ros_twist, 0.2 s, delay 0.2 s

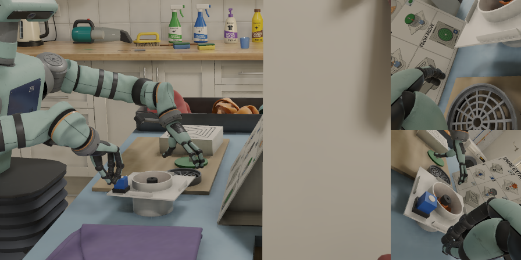R 473 -289 927, 8 15 -98, 49 85 17, 0, tips 12 37 104, 19 44 105, 4 43 105. L 559 44 859, 0 0 -100, -81 58 0, 81, tips 13 31 89, 18 -110 90, 4 -110 91. Base. Camera 953 -1605 1400, -20 95 -25, 98 20 -2

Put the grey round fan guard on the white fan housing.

right_twist: {linear: {x: 0.000, y: 0.000, z: 0.000}, angular: {x: 0.00, y: 0.00, z: 0.00}}
right_gripper: {position: 0.000}
right_thumb: {thumb_x: 0.000, thumb_y: 0.000, thumb_z: 0.000}
right_index: {index_x: 0.000, index_y: 0.000, index_z: 0.000}
right_middle: {middle_x: 0.000, middle_y: 0.000, middle_z: 0.000}
left_twist: {linear: {x: 0.001, y: 0.000, z: -0.112}, angular: {x: 0.00, y: 0.00, z: -0.02}}
left_gripper: {position: 0.081}
left_thumb: {thumb_x: 0.000, thumb_y: 0.000, thumb_z: 0.000}
left_index: {index_x: 0.000, index_y: 0.000, index_z: 0.000}
left_middle: {middle_x: 0.000, middle_y: 0.000, middle_z: 0.000}
cmd_vel: {linear: {x: 0.000, y: 0.000}, angular: {z: 0.00}}
